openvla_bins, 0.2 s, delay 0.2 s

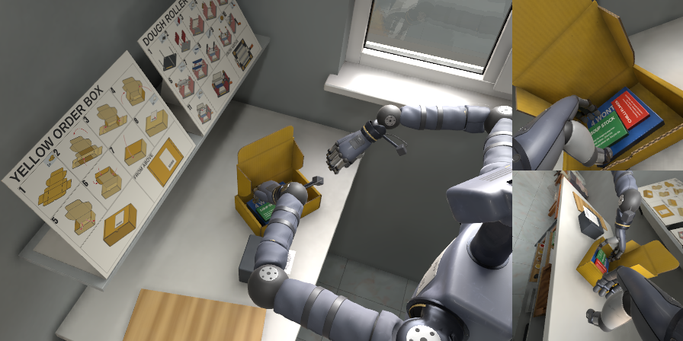R 273 -10 1575, -23 51 83, -82 35 -44, 32, tips 15 23 124, 21 70 125, 4 70 126, -13 71 122, -27 73 109. L 49 108 1529, -4 61 80, 55 68 -49, 62, tips 15 -8 124, 21 -85 126, 4 -85 125, -13 -86 122, -26 -82 111. Base. Camera 1286, 0 -65 -76

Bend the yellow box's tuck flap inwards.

128 128 128 128 128 128 86 128 128 128 128 128 128 128 128 128 128 128 128 128 128 128 134 128 110 133 136 145 167 128 128 128 128 128 128 128 128 128 128 128 128 128 128 128 128 128 128
